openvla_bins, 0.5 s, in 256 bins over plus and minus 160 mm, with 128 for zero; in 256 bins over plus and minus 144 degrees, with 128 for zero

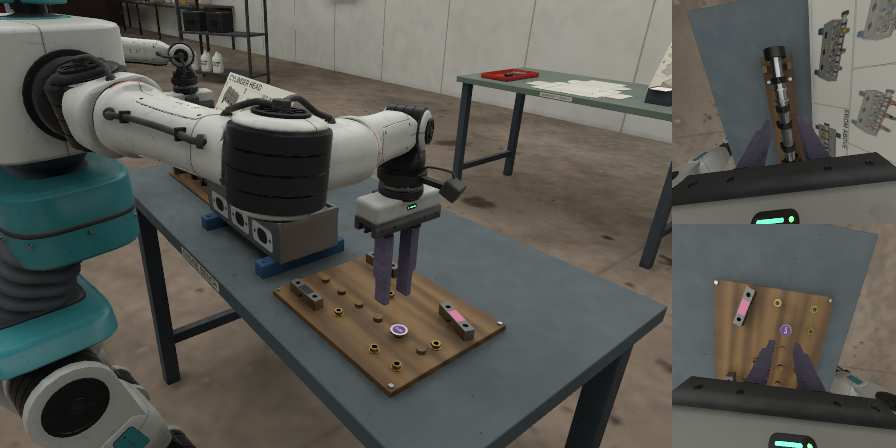R 89 104 783, -2 90 43, -80 25 -55, 34. L -393 -197 1378, -1 90 43, 80 -25 55, 45. Base. Camera 504, 1 -90 -43

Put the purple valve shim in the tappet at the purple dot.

136 158 129 128 128 128 68 128 128 128 128 128 128 91 128 128 128
